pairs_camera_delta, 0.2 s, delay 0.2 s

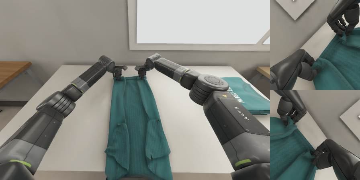R 48 -102 749, 0 66 75, -47 -66 59, 1, tips 14 35 125, 20 52 126, 3 51 125, -13 48 122, -28 49 109. L -123 -90 740, 0 68 73, -21 72 -67, 0, tips 15 -33 124, 21 -48 125, 2 -48 125, -13 -47 121, -28 -48 109. Base. Head 0 42. Camera 1309, 0 -67 -75

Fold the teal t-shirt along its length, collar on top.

R: position x=+8 y=-5 z=-7 rotation rx=-0.2 ry=+0.2 rz=+0.0 grip=-1 thumb thumb_x=+5 thumb_y=+37 thumb_z=-17 index index_x=+0 index_y=-20 index_z=-9 middle middle_x=+2 middle_y=-11 middle_z=-5 ring ring_x=+0 ring_y=-1 ring_z=+0 little little_x=+0 little_y=+0 little_z=+0 | L: position x=+6 y=-7 z=-5 rotation rx=-0.1 ry=+0.0 rz=+0.0 grip=-1 thumb thumb_x=+4 thumb_y=-35 thumb_z=-15 index index_x=-3 index_y=+19 index_z=-9 middle middle_x=+3 middle_y=+10 middle_z=-5 ring ring_x=+0 ring_y=+0 ring_z=+0 little little_x=+0 little_y=+0 little_z=+0 | base forward=+0 left=+0 turn_left=+0.0
